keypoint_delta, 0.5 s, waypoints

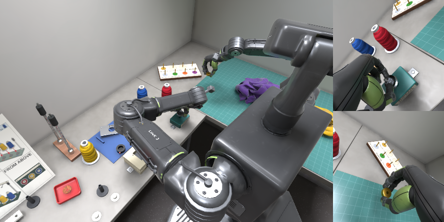R 236 642 885, 1 100 -1, -60 1 80, 17, tips 16 32 124, 24 64 125, 7 64 125, -10 43 56, -22 42 51. L 78 726 672, 0 100 -1, 60 -1 -80, 5, tips 17 -32 107, 18 -60 108, 7 -45 63, -10 -43 56, -22 -41 51. Base. Camera 782, 1 73 69, 100 -2 0

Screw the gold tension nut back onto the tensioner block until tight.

R500500500491500512509500488t502514495i499492498m500494497r500500500l501499501 L500501500503499496497499503t500504500i499497500m500500500r499500500l500500500 B500500500
